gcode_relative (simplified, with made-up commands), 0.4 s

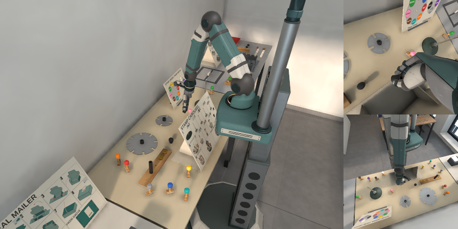R 380 -142 176, -6 58 -81, 13 -80 -59, 13, tips 15 32 124, 24 58 126, 6 62 125. Base. Camera 60 1140 1139, 24 -76 -61, -95 -31 1

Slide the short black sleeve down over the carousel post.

G91 G1 X-17.3 Y-105.9 Z34.1 A-12.7 B-5.3 C16.2 S0.0
